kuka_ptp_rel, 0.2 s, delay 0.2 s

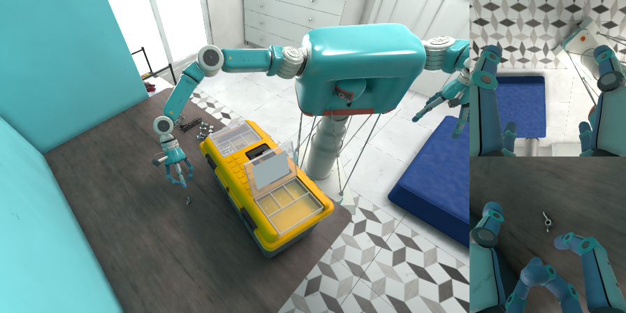R joints 85 99 -122 62 -8 48 -85, 453 -692 71, 56 24 -80, -72 -33 -60, 42, tips 0 -73 123, 20 0 123, 0 -17 79, -20 0 123. L joints 99 51 -51 108 -69 110 -6, 388 143 282, 0 0 -100, 0 -100 0, 126, tips 0 73 123, 73 0 123, 0 -73 123, -73 0 123. Torso joints 319. Camera 948 -424 799, -64 -8 -77, -3 100 -8

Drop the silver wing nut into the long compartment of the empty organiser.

R: PTP_REL {A1 -2.52, A2 -3.86, A3 0.74, A4 -1.10, A5 2.41, A6 -4.18, A7 1.75}
R: GRIP(42.3)
L: PTP_REL {A1 0.01, A2 0.04, A3 0.03, A4 0.09, A5 0.04, A6 -0.01, A7 0.06}
